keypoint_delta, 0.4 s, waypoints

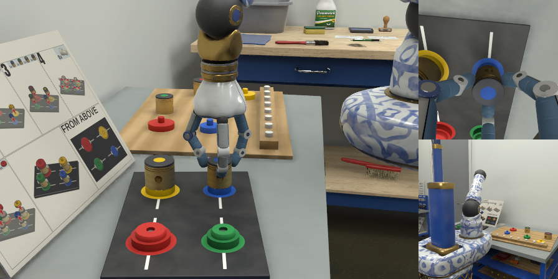R 18 333 809, 1 100 1, 91 0 -42, 40, tips 0 -28 146, 24 14 147, -24 14 146. Base. Camera 399, 0 34 94, 100 0 0

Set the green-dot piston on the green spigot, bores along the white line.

R496440513483499521514501484t500488500i511506500m489506500 B500500500
